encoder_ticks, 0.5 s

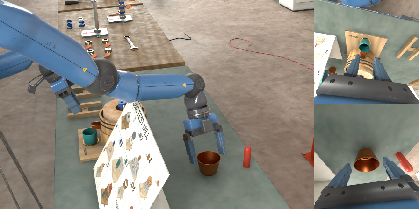R joints -5 39 37 -25 -80 101, 634 -258 61, -1 -42 -91, 100 -2 0, 94. L joints -30 -24 134 -5 -89 14, 330 94 154, 36 -10 -93, 26 97 0, 40. Torso joints 829. Base. Camera 48 -1128 805, 38 79 -47, 89 -45 -4
1988,2493,2472,1762,1136,3201,94,1704,1774,3576,1987,1035,2210,40,829,0,0,2048

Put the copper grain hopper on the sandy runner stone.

1993,2504,2432,1760,1164,3208,69,1703,1774,3576,1987,1035,2210,40,829,0,0,2048
